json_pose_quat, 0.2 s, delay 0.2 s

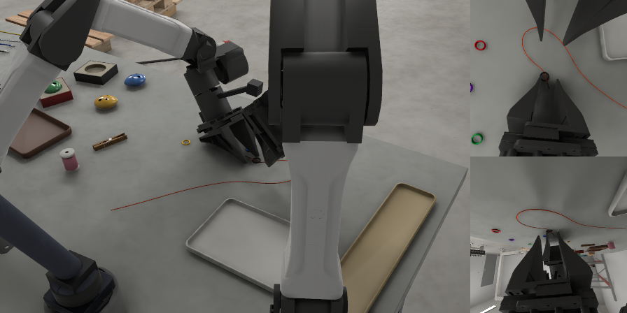R 383 -120 42, 25 56 -79, -94 35 -5, 31. L 404 -55 14, -22 -54 -82, -92 39 -1, 27. Camera -245 -390 576, 69 39 -61, 46 -89 -5
{"right": {"position": [0.383, -0.120, 0.042], "rotation": [0.278, -0.547, 0.773, 0.164], "gripper": 0.031}, "left": {"position": [0.404, -0.055, 0.014], "rotation": [0.249, 0.524, -0.796, 0.172], "gripper": 0.027}}

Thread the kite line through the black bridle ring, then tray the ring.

{"right": {"rotation": [0.278, -0.547, 0.772, 0.164]}, "left": {"position": [0.402, -0.054, 0.014], "rotation": [0.249, 0.521, -0.798, 0.174], "gripper": 0.021}}
